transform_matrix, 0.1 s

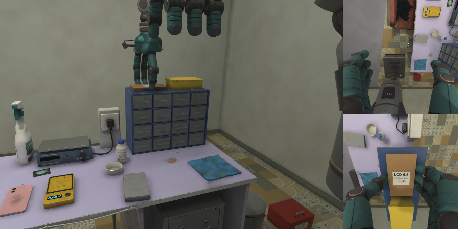R 619 -731 1081, 0 1 -100, 0 -100 -1, 88, tips 0 -58 232, 37 59 235, 0 59 235, -37 59 235. L 738 -149 1300, 0 0 -100, 0 -100 0, 202, tips 0 120 232, 37 -117 234, 0 -117 234, -37 -117 234. Camera 925 339 1257, -36 -89 -29, -93 37 3
right matrix: 1.000 0.002 0.001 0.619 0.002 -1.000 0.014 -0.731 0.001 -0.014 -1.000 1.081; gripper: 0.088; thumb: 0.000 -0.058 0.232; index: 0.037 0.059 0.235; middle: 0.000 0.059 0.235; ring: -0.037 0.059 0.235
left matrix: 1.000 -0.001 -0.002 0.738 -0.001 -1.000 0.002 -0.149 -0.002 -0.002 -1.000 1.300; gripper: 0.202; thumb: 0.000 0.120 0.232; index: 0.037 -0.117 0.234; middle: 0.000 -0.117 0.234; ring: -0.037 -0.117 0.234

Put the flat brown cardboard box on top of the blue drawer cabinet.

right matrix: 1.000 0.002 0.002 0.619 0.002 -1.000 0.013 -0.730 0.002 -0.013 -1.000 1.091; gripper: 0.093; thumb: 0.000 -0.061 0.232; index: 0.037 0.063 0.235; middle: 0.000 0.063 0.235; ring: -0.037 0.063 0.235
left matrix: 1.000 -0.001 -0.001 0.738 -0.001 -1.000 0.001 -0.148 -0.001 -0.001 -1.000 1.300
